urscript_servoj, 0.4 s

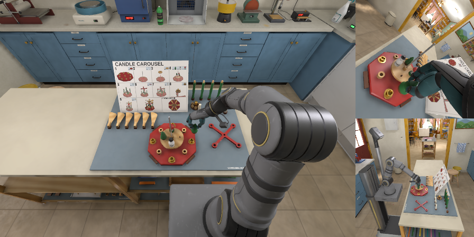R joints 12 12 7 119 47 56 -115, 411 81 166, 1 4 -100, 18 98 4, 10, tips 12 26 104, 20 48 104, 5 51 105. Torso joints 576. Base. Head 0 52. Camera 15 159 722, 62 0 -78, 0 -100 0
servoj([0.2061, 0.2081, 0.1190, 2.0745, 0.8257, 0.9766, -1.9984])
rq_move(222)
set_thumb([0.012, 0.026, 0.104])
set_index([0.020, 0.048, 0.104])
set_middle([0.005, 0.051, 0.105])
set_torso([0.576])
set_base([0.000, 0.000, 0.0000])
set_head([0.0015, 0.9005])

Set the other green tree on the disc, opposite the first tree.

servoj([0.0986, 0.3341, 0.2219, 2.0408, 0.8363, 0.8719, -2.0866])
rq_move(255)
set_thumb([0.014, 0.037, 0.102])
set_index([0.019, 0.043, 0.103])
set_middle([0.005, 0.044, 0.101])
set_base([0.000, 0.000, 0.0002])
set_head([0.0001, 0.9001])
